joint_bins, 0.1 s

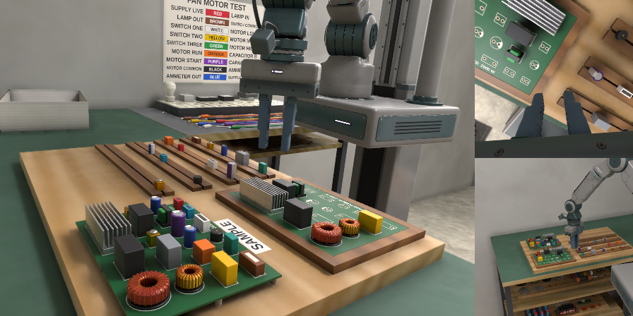R joints -31 39 9 101 -9 41 0, 477 316 92, 0 -1 -100, 70 -71 0, 24. Torso joints 537. Camera 784 785 216, -45 -86 -26, -89 45 6

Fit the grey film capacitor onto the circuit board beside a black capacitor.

135 127 133 132 123 127 108 55 128
